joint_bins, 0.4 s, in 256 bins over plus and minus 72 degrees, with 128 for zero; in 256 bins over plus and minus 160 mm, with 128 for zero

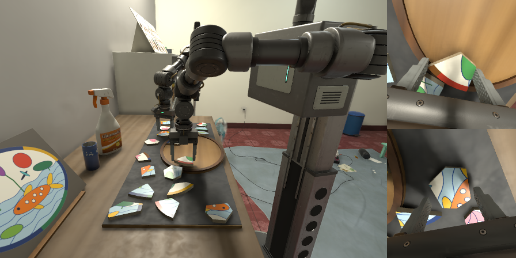R joints 92 51 -123 93 -59 0 -106, 495 -429 48, 0 0 -100, 84 -54 0, 73. L joints 92 -13 -122 83 -58 6 -92, 457 -54 56, 0 1 -100, -99 17 0, 76. Torso joints 868. Camera 596 669 449, -23 -91 -34, -97 23 2

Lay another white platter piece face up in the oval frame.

125 128 128 127 131 127 127 131 125 127 126 125 129 127 126 212 128
